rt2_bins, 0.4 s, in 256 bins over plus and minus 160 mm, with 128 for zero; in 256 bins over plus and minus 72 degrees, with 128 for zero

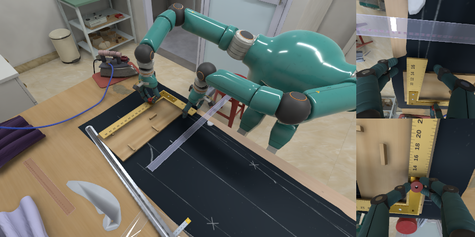R 476 -445 43, 1 0 -100, 15 -99 0, 16, tips 0 -17 145, 12 16 146, -12 16 146. L 390 -267 27, 2 -23 -97, 100 2 1, 74, tips 0 46 145, 12 -45 147, -12 -45 147. Base. Camera 895 105 672, -49 -44 -75, -67 75 0

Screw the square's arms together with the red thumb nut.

0 129 127 128 129 128 43 252 128 128 128 128 128 128 128 128 128 128 128 128 128 128 128 104 128 128 128 128 128 128 128 128 128 128 128 128
